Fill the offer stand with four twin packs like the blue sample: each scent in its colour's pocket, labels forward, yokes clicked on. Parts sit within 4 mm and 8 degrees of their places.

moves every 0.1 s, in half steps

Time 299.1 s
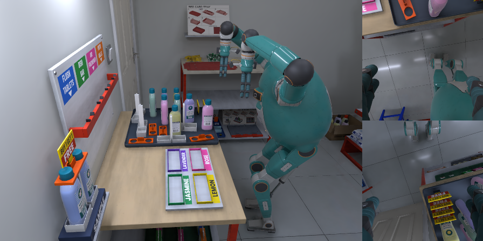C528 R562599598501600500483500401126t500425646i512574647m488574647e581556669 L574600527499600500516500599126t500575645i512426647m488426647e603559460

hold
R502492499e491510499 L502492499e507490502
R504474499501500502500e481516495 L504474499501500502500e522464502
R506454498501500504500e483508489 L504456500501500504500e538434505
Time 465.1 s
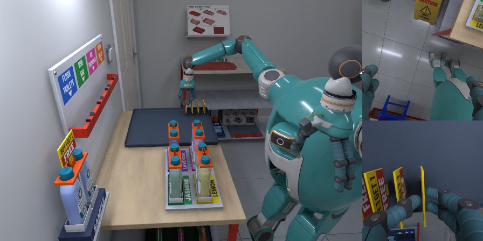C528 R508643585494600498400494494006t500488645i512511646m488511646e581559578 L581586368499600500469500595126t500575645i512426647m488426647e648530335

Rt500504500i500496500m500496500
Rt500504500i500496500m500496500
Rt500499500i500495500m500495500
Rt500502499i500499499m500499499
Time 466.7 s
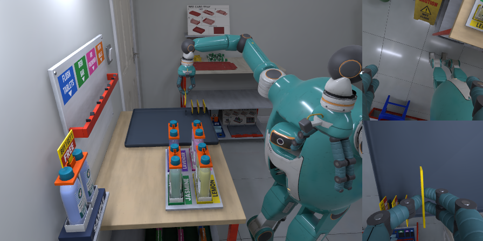C528 R506615558494600499400494494000t500492645i512508646m488508646e582557578 L581586368499600500469500595126t500575645i512426647m488426647e648530335

R488470374
R488470374
R489470371
R489472371
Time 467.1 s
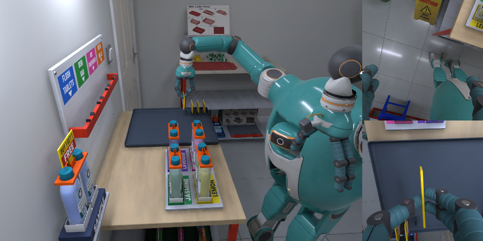C528 R505608530494600500400494494000t500492645i512508646m488508646e568559574 L581586368499600500469500595126t500575645i512426647m488426647e648530335

R488472374
R488472374e412500444
R490472373
R490470373499500503500
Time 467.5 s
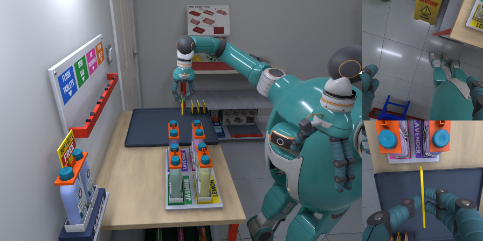C528 R502601499495600500400495494000t500492645i512508646m488508646e548560562 L580586368499600500469500595126t500575645i512426647m488426647e648531335

R488472374
R487474372
R487476372e433486397
R489476371e445478390
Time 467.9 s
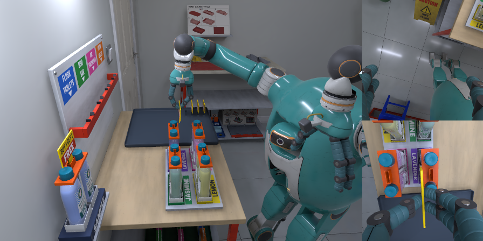C528 R500596475494600499400494494000t500492645i512508646m488508646e531558541 L580586368499600500469500595126t500575645i512426647m488426647e648530335

R489478371
R489482371
R489486371
R488490374
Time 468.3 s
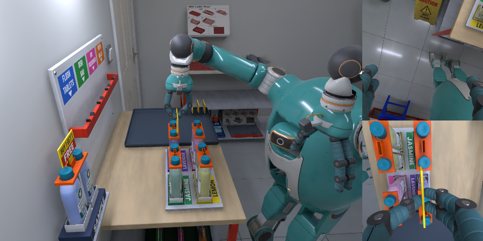C528 R498592443495600499400495494000t500492645i512508646m488508646e523555515 L580586368499600500469500595126t500575645i512426647m488426647e648530335

R491500388
R493510409
R495518442
R496520472
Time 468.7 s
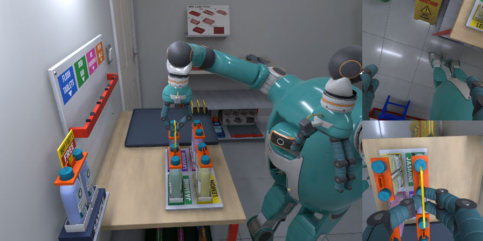C528 R497594426495600500400495494000t500492645i512508646m488508646e522555495 L581586368499600500469500595126t500575645i512426647m488426647e648530335

R499514492
hold
hold
R500500500
hold
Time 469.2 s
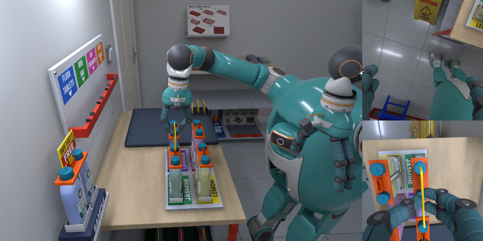C528 R497595425494600499400494494000t500492645i512508646m488508646e522556495 L581586368499600500469500595126t500575645i512426647m488426647e648530335

R498504501
R496508501499500498500e500498500
R498514501
R500516500
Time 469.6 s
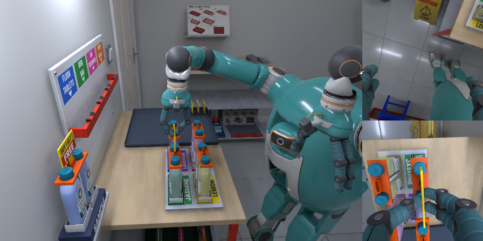C528 R497597425495600499400495494000t500492645i512508646m488508646e522556495 L581586368499600500469500595126t500575645i512426647m488426647e648530335

R500520500
R500520500
R500518500
R498516501
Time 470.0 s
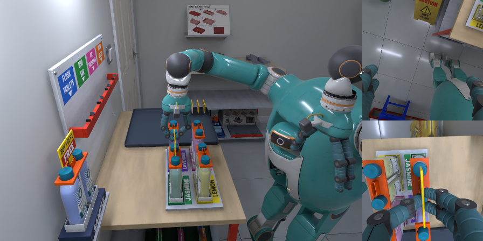C528 R497601425495600499400495494000t500492645i512508646m488508646e521559496 L580586368499600500469500595126t500575645i512426647m488426647e648530335

hold
R500504500
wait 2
Rt500506497i500495498m500495498
Rt500502499i500498499m500498499
Rt500499500i500501500m500501500
Rt500498500i500502500m500502500
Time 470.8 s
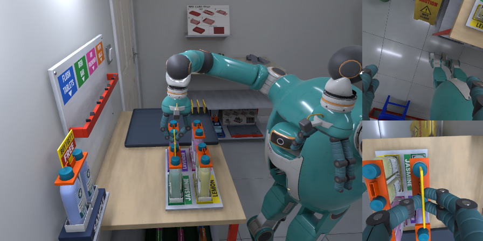C528 R497602425495600499400495494000t500492645i512509646m488509646e521559496 L581586368499600500469500595126t500575645i512426647m488426647e648530335

Rt500497500i500503500m500503500
R500500500t500496500i500504500m500504500
Rt500496500
Rt500496500
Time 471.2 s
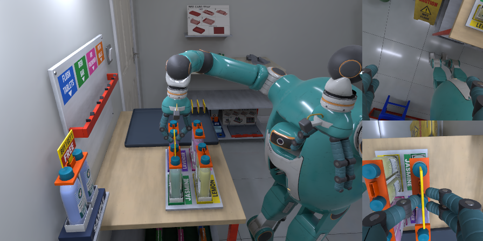C528 R497602425495600499400495494009t500487645i512513646m488513646e521559496 L581586368499600500469500595126t500575645i512426647m488426647e648530335

R500496500t500496500i500503500m500503500
R500484500
R501470502
R503462514
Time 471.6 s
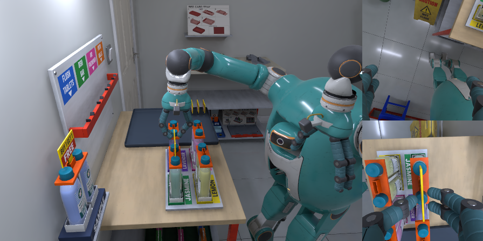C528 R497599425495600499400495494014t500484645i512515646m488515646e522558495 L580586368499600500469500595126t500575645i512426647m488426647e648530335

R503460531
R509468563
R514484593e505490592
R515502616e511498613
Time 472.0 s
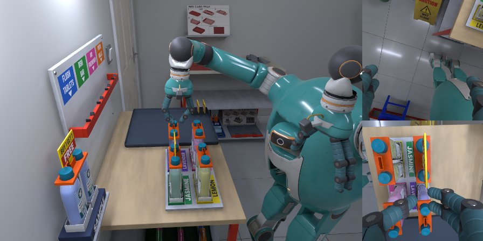C528 R499593441494600499400494494015t500484645i512515646m488515646e522555508 L580586368499600500469500595126t500575645i512426647m488426647e648530335

R518512626501500497500
R520518630
R520522630
R519522628
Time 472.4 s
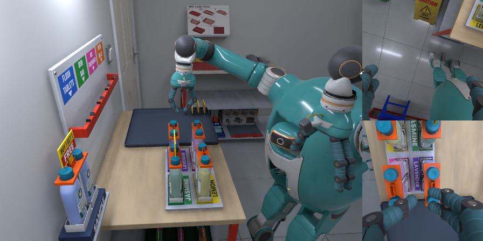C528 R502596466495600499400495494015t500483645i512515646m488515646e528558535 L580586368499600500469500595126t500575645i512426647m488426647e648530335

R519522628
R519524628
R517524628
R517522628
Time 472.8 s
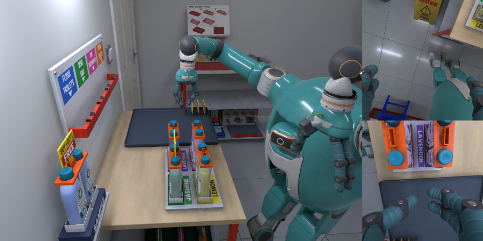C528 R506602498495600499400495494015t500483645i512515646m488515646e544560559 L580586368499600500469500595126t500575645i512426647m488426647e648530335

R519522628
R519522628
R519522628
R519524628
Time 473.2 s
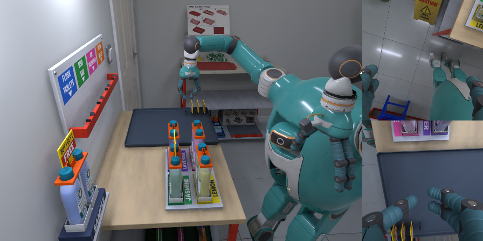C528 R509606522495600499400495494015t500483645i512515646m488515646e566559573 L581586368499600500469500595126t500575645i512426647m488426647e648530335

R517524628e594492528
R517526628e583498522
R517530627
R518534626
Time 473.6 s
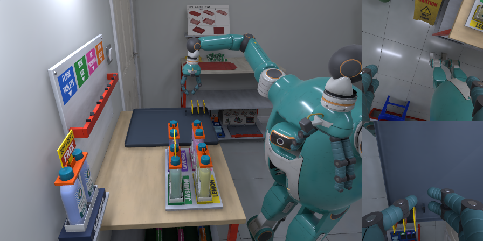C528 R512612550494600498400494494015t500483645i512515646m488515646e585557579 L580585368499600500469500595126t500575645i512426647m488426647e648530335

R520544623
R517550618
R515560610
R513570589
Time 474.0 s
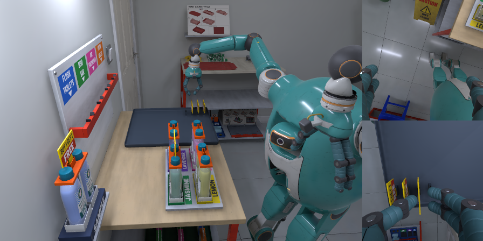C528 R516625579495600498400495494015t500483645i512515646m488515646e593556579 L581586368499600500469500595126t500575645i512426647m488426647e648530335

R510574565e497510503
R505560535
R501540513
R500520504
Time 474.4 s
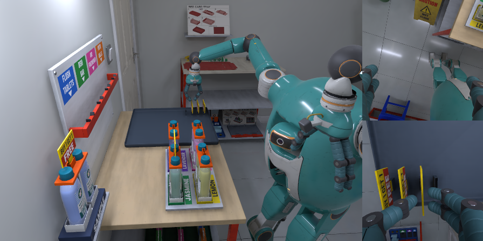C528 R517637585495600498400495494015t500483645i512515646m488515646e592558579 L580586368499600500469500595126t500575645i512426647m488426647e648530335

hold
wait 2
R500508500
R502516499t500502500i500498500m500498500
R501520497m500499500
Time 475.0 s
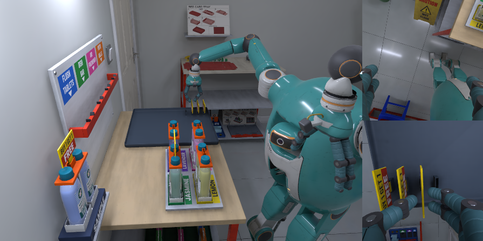C528 R517639586494600499400494494014t500484645i512515646m488515646e591558579 L580586368499600500469500595126t500575645i512426647m488426647e648530335

R499522498m500498500
R500522500t500504500i500496500m500496500
R500518500
R500510500t500504500i500496500m500496500
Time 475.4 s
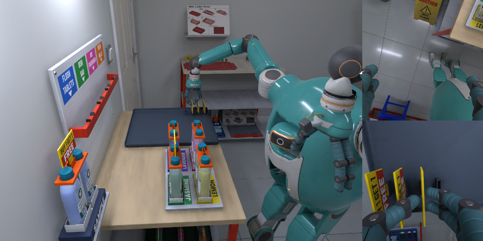C528 R517643585494600499400494494007t500488645i512512646m488512646e590558579 L580586368499600500469500595126t500575645i512426647m488426647e648530335

Rt500504500i500496500m500496500
Rt500504500i500496500m500496500
Rt500504500i500496500m500496500
Rt500499500i500499500m500501500
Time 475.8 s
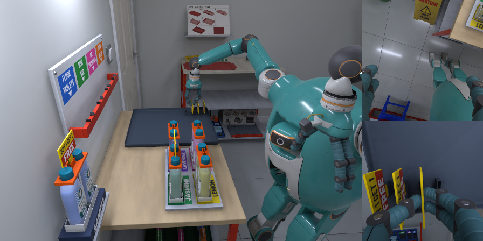C528 R517643585494600499400494494000t500491646i512508647m488508647e589558579 L581586368499600500469500595126t500575645i512426647m488426647e648530335

Rt500503498i500498499m500498499
R501498502t500507496i500495497m500495497
R500486500t500510496i500494497m500493497
R500468500
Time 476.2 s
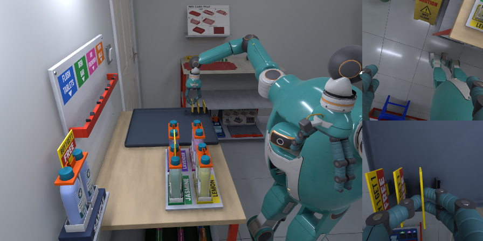C528 R517641585494600499400494494000t500492645i512508646m488508646e590558579 L580586368499600500469500595126t500575645i512426647m488426647e648530335

R502444495t500508497
R503426486
R506422461
R511426434e528498500
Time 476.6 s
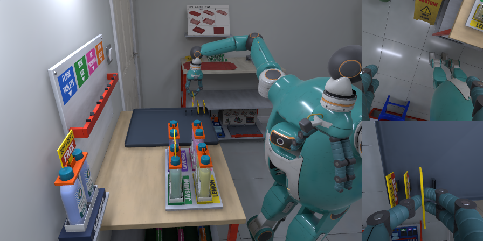C528 R518626579494600499400494494000t500492645i512508646m488508646e595556579 L581586368499600500469500595126t500575645i512426647m488426647e648530335

R515436406500500500500
R519448388
R520460379
R516468374
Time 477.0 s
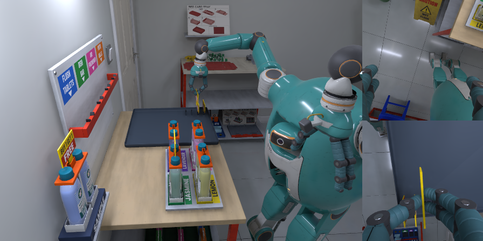C528 R523615555494600500400494494000t500492645i512508646m488508646e598555579 L581586368499600500469500595126t500575645i512426647m488426647e648530335

R513474373
R512476371e449508500
R511476372498500501500e430512497
R509474372
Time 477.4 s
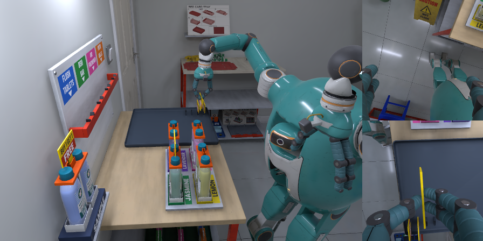C528 R526610531494600500400494494000t500492645i512508646m488508646e587556578 L580586368499600500469500595126t500575645i512426647m488426647e648531335

R506474371
R504474370
R500474371
R500476371e370504430
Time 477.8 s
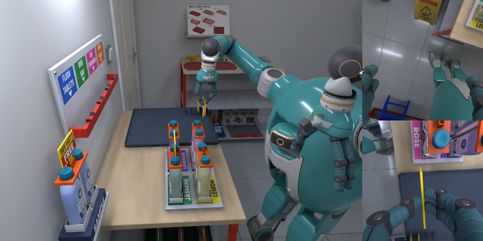C528 R527604500494600500400494493000t500492645i512508646m488508646e561559570 L580586368499600500469500595126t500575645i512426647m488426647e648531335

R498476372
R496474373
R494474372498500501500
R493474370
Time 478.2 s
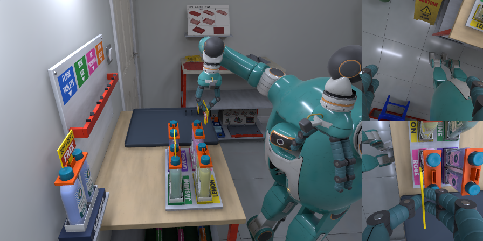C528 R527599475494600500400494494000t500492645i512508646m488508646e536558548 L580586368499600500469500595126t500575645i512426647m488426647e648531335

R491476371
R487476372
R485480373e466480374
R484484375
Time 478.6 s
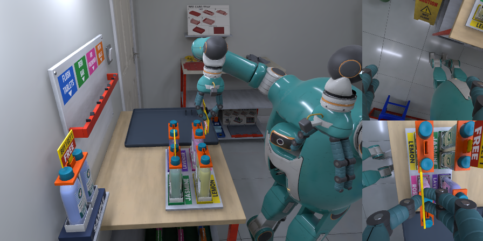C528 R524593444494600500400494494000t500492645i512508646m488508646e524554519 L580586368499600500469500595126t500575645i512426647m488426647e648531335

R485494390499498503500
R488506413
R490514446
R494516474
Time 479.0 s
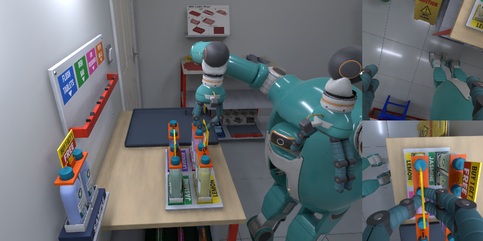C528 R522594427494600500400494493000t500492645i512508646m488508646e523554500 L580586368499600500469500595126t500575645i512426647m488426647e648530335

R499512492
hold
hold
hold
R497504499499504498500
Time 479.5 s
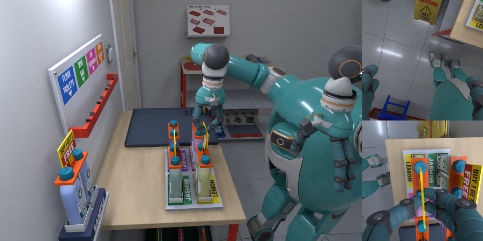C528 R522595427493600499400493493000t500492645i512508646m488508646e522554500 L581586368499600500469500595126t500575645i512426647m488426647e648530335

R496508500500504496500
R496514500
R500518500
R502520499
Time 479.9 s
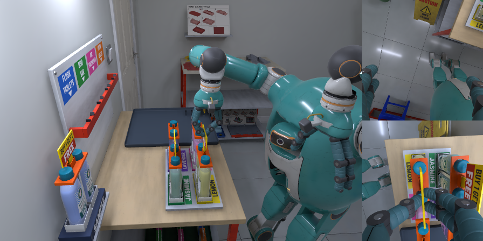C528 R522598426495600500400495495000t500492645i512508646m488508646e522556500 L580586368499600500469500595126t500575645i512426647m488426647e648530335

R500520500
R500518500
R500516500
hold
